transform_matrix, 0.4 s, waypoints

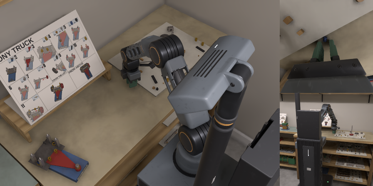R 529 -161 23, 0 0 -100, -92 40 0, 20. Base. Camera -205 616 1186, 43 -49 -76, -75 -66 0
matrix: -0.401 -0.916 -0.001 0.529 -0.916 0.401 -0.002 -0.161 0.002 0.000 -1.000 0.023; gripper: 0.020
base: 0.000 0.000 0.000

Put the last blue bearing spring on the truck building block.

matrix: -0.401 -0.916 0.000 0.529 -0.916 0.401 -0.002 -0.161 0.002 0.000 -1.000 0.012
